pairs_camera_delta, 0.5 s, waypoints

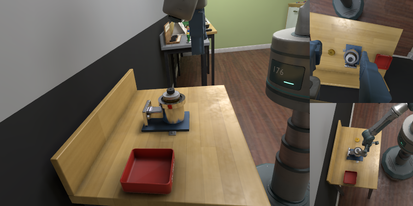R 118 -145 526, 15 88 45, -29 47 -83, 90. Base. Camera 389, -14 -88 -45

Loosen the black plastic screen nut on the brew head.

position x=-48 y=+26 z=+49 rotation rx=+8.3 ry=+51.6 rz=+27.2 grip=-35 | base forward=+0 left=+0 turn_left=+0.0
